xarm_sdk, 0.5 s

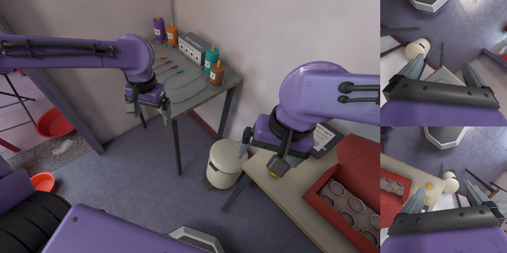R 348 -85 241, 0 0 -100, 0 100 0, 94. L 421 243 192, 0 0 -100, 0 100 0, 94. Base. Camera 120 22 620, 56 18 -81, 30 -95 0
right.set_servo_cartesian([348.2, -85.4, 240.8, 180.0, 0.0, -179.9])
right.set_gripper_position(850)
left.set_servo_cartesian([420.8, 243.0, 192.3, 180.0, -0.1, 180.0])
left.set_gripper_position(850)
base.move(0.0, 0.0, 0.0)

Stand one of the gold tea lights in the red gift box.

right.set_servo_cartesian([348.0, -85.5, 241.0, 180.0, 0.0, -180.0])
left.set_servo_cartesian([420.6, 242.9, 192.5, 180.0, -0.1, 180.0])
base.move(0.0, 0.0, -17.1)
